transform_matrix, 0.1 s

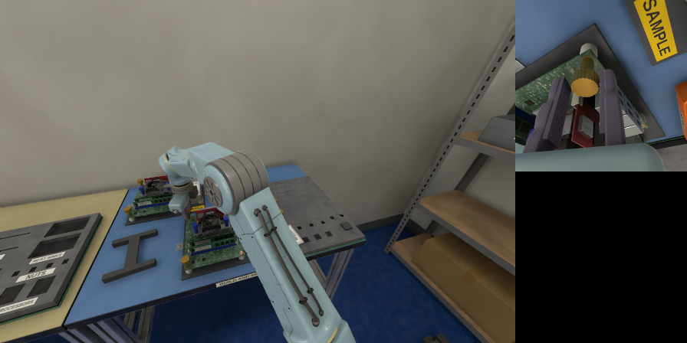R 588 263 47, 0 -1 -100, 95 -33 0, 29. Camera 26 160 527, 82 -23 -53, -28 -96 0
matrix: 0.326 0.945 -0.004 0.588 0.945 -0.326 -0.006 0.263 -0.007 -0.002 -1.000 0.047; gripper: 0.029

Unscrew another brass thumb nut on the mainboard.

matrix: 0.702 0.712 -0.003 0.585 0.712 -0.702 -0.005 0.258 -0.005 0.001 -1.000 0.047
